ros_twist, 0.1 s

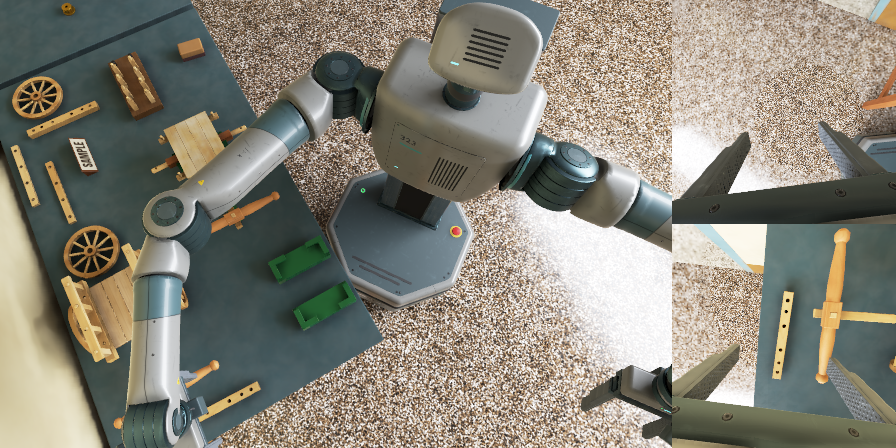R 776 -213 147, 0 0 -100, -61 -80 0, 128. L 430 519 219, 28 11 -95, 1 -99 -11, 100. Base. Camera 582 3 1136, -28 -14 -95, -43 90 0

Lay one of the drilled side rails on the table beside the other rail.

right_twist: {linear: {x: 0.005, y: 0.003, z: -0.066}, angular: {x: 0.00, y: 0.00, z: 0.00}}
right_gripper: {position: 0.088}
left_twist: {linear: {x: 0.000, y: 0.000, z: 0.000}, angular: {x: 0.00, y: 0.00, z: 0.00}}
left_gripper: {position: 0.100}
cmd_vel: {linear: {x: 0.000, y: 0.000}, angular: {z: 0.00}}
